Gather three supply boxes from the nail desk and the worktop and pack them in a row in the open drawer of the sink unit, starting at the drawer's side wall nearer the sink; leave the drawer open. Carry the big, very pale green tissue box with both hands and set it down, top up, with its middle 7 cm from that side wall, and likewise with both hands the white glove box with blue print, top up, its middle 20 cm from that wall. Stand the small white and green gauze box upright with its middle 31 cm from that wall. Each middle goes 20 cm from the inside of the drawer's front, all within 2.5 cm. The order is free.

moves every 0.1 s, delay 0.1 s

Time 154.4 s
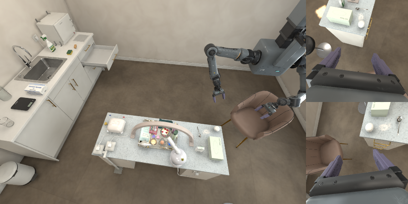C554 R685805472533584456406522473094e630680519 L765797423444581486502518598094e872759457

hold
B501495496
B503483487
B505468475
B507456465
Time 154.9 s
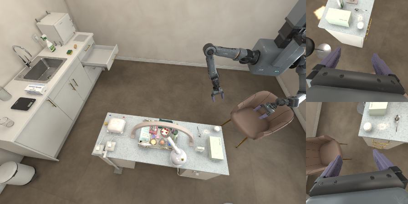C554 R680805474532583455406523475094e627680522 L759797423443582487504518598094e868759456

B508448459
B508447459
B508452463
B506463471
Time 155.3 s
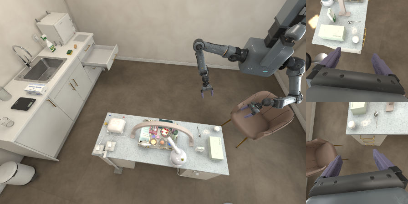C554 R652804486526584451403522487094e607680539 L724797426442581494516518597094e839759446

B504478482
B502491492
B503489490
B506475480
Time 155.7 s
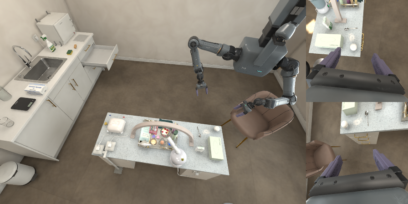C554 R642805492523583450403523492094e597680550 L711797428442582497521518596094e822759441

B510461470
B512456467
B511460470
B508472479
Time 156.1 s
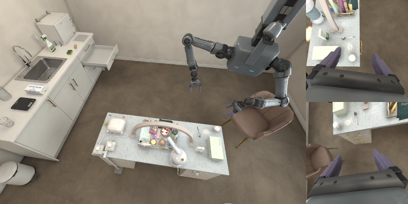C554 R623804503519584448402522501094e586680562 L685797433442581503530518594094e802759436

B503488490
hold
hold
hold
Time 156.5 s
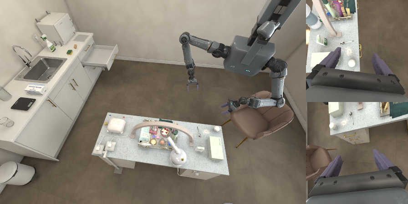C554 R618805507518583448403523503094e580680569 L679797435442582504532518593094e790759435

hold
hold
hold
R502500491500500500460 L501500495501497500460
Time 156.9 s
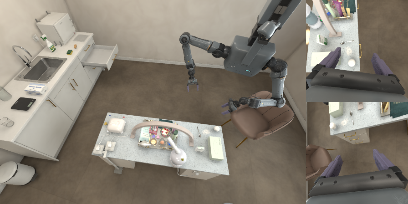C554 R618805506517584448403522503094e580680569 L679797435442581504532518593094e791759435

R504499480500500500460 L502501489502493499460
R509499465500500501460 L504502482503488498460
R511499454 L505501476503484497460
R512499449499500501500 L507501473504482497460
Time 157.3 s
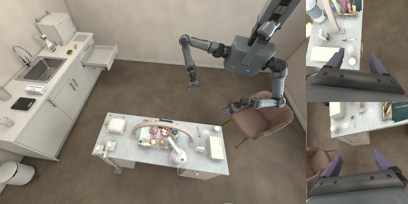C554 R621804492516584448402521504079e580689570 L680798428444583498516514598060e791758434

R511498448499500501460 L506502473504482498460
R511498449500500501460 L506503474504482498460
R511498449500500501460 L506502473504482498460
R512499449500500501465 L506501473504481499467
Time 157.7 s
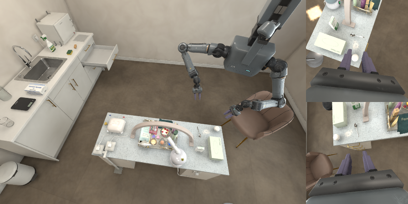C554 R626804472515583447402520503028e580706568 L682798417448585489492508599025e791758433

R512499449 L506501474503481499500
R512499449500500501500 L507502474503482500500e497502502
R511498449499501501500 L506502473502482500500
R512499450 L506502474502482500500
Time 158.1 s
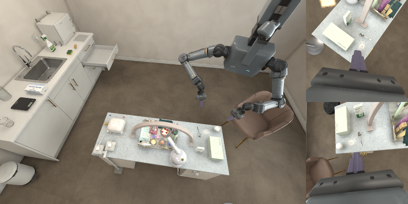C554 R631803449514583446402519504000e584730555 L685799405453586480464502593000e790758432

R512499450500500501500 L506501474502482501500
R512498449 L507501473502481502500
R512499449500500501500 L507501473502481502500
R512499449499500501500 L506502474502482502500
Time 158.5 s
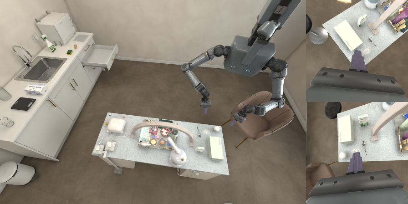C554 R636803426513583446402518504000e591744534 L688800393459586470439498579000e789758432

R511498449 L506501473501482502500
R511499449500501501500 L506501474501481503500
R511498449499501502500 L506501474501481504500
R512498450 L507501474500482504500e497503503
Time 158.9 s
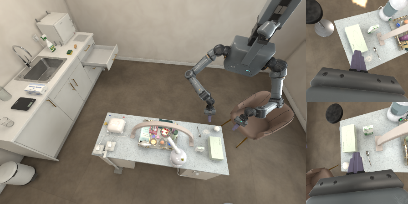C554 R642802403512583445401517504000e599749512 L691800382465585461419494559000e787759432

R512499450 L506501474500482504500e498503503
R511498449500500501500 L506502474500482504500
R511498452 L506500475499483504500
R508499463499501501500 L505500481499487503500
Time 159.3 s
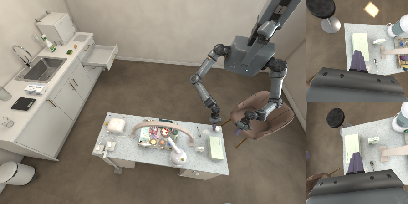C554 R647801381511583445401515504000e610747492 L694801370472584453407488534000e786759433

R505500476 L504501488500491502500
R502500489 L501501495
hold
hold
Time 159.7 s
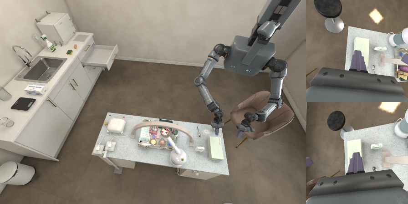C554 R649801371510583445401515505000e616743482 L695801365475583450404486523000e785759432

hold
hold
R500503500e500503500 L500503500e501504501
R500508500e500508500 L500508500e501509501
R500514500e500514500 L500514501500499500500e500514500
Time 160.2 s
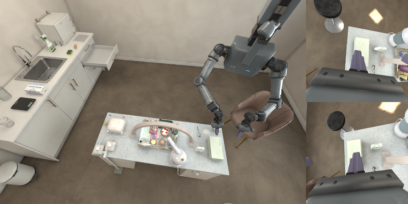C554 R649802371509583444401514505000e616745482 L695802365475583450404486524000e785761432

R500518500e500519500 L500519500e501518500
R500523500e500521500 L500523500e502520500
R500525500e501522500 L500525500e502520500
R500523500e500521500 L500522500e501520500
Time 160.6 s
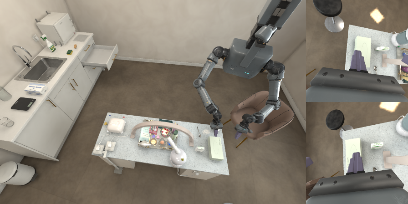C554 R649810371510583444401515505000e616751482 L695810365476583449404486523000e785767432

R500522500e500521500 L500521500e501520500
R500521500e500521500 L500521500e501520500
R500521501e500521500 L501521500e501520500
R500519500e499520500 L500519500e500520500
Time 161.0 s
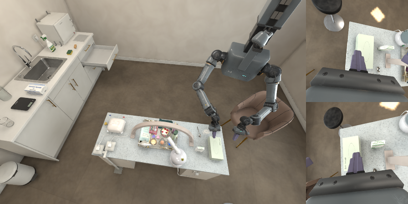C554 R649821371510583444401515505000e617763482 L695821365476583449404486523000e786778432

R500519500e500520500 L500519500e500520500
R500520500e500520500 L500520500e500520500
R500520500e500520500 L500521500e501520500
R500520500e500520500 L500520500e500520500
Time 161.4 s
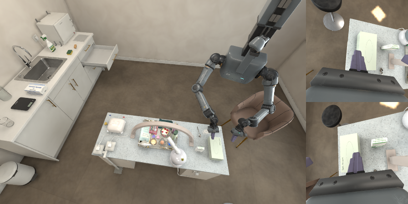C554 R649830372510583444401515505000e617772482 L695830365476583449404486523000e786787432

R500519500e500520500 L500519500e500520500
R500520500e500520500 L500519500e500520500
R500519500e500520500 L500519500e500520500
R500519500e500520500 L500519500e500520500
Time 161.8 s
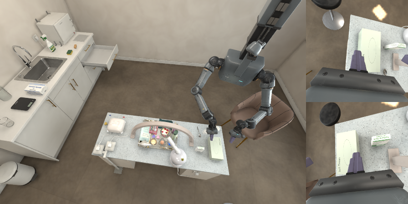C554 R649838371509583444401515505000e617779482 L695838365476583449404486523000e786794432

R500519500e500520500 L500519500e500520501
R500517500e499519500 L500517500e500520501
R500513500e498518499 L500513500e498521501
R500507500e499511500 L500507500e498514501
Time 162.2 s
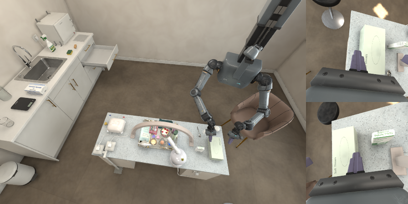C554 R649846372510583444401515505000e617787482 L695846365476583449404486523000e786803432

hold
hold
L500501499
R500501500
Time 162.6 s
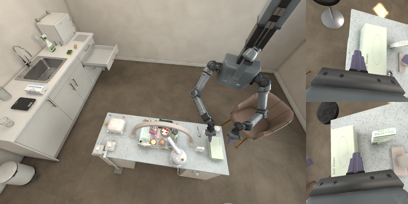C554 R649848371509583444401514505000e616790482 L695848365476583449404486523000e785806432

hold
R499502499 L499503499
R499507496 L497507497
R498513492 L494513493500501500500
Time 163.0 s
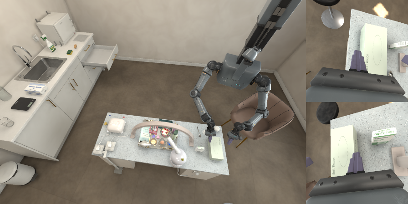C554 R649849371510583444401515505000e616790482 L695849365476583449404486523000e785806432

R497519488 L490519489
R497521487 L489520487
R497517491 L491516491
R498510495 L495510495
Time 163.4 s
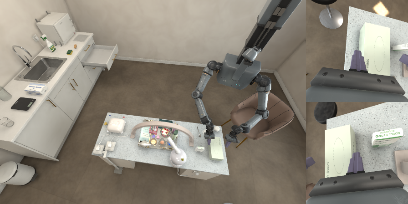C554 R648857366510583444401515505000e622789478 L690857360475583450404486524000e782804428

L498505498
hold
R500500500
hold
hold
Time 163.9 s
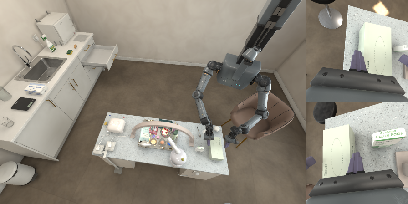C554 R647859365509583444401515505000e622789477 L690859359475583450404486524000e781803428

hold
R501501500 L501500500
hold
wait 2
R501504499 L499504500
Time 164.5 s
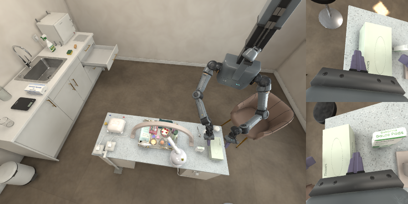C554 R648859365509583444401515505000e622789477 L690859359475583450404486524000e781803428

R502508498 L499509499
R503514497 L498515498
R503518496 L496518497
R505516497 L494516498
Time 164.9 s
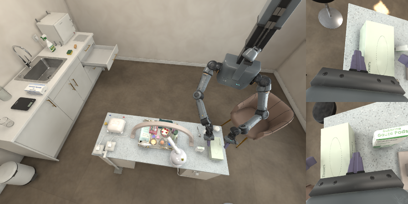C554 R649863364510583444401515505000e626789475 L689864358475583450404486524000e780803427

R506511497 L493511499
R508506498 L492505501
R508502498 L491501502
R507501499 L493500501
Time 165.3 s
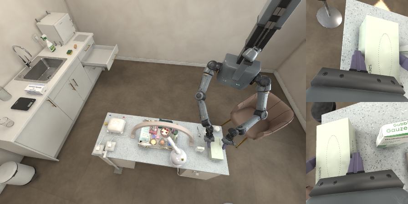C554 R651868363510583444401515505000e629790474 L687868358475583450404486524000e777803427

R505500500 L496501500
R505500500 L496501501
hold
L496501501500501501500
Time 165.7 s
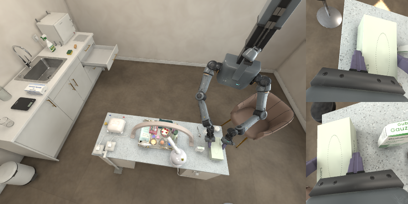C554 R652868363509583444401514505000e630790474 L685868358476583449404486523000e776803427

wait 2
R505496500 L496497501
R505491500 L496492501500500501500
R504481500500498499500 L494481503500499501500
R503474501500496499500 L493473506500497501500
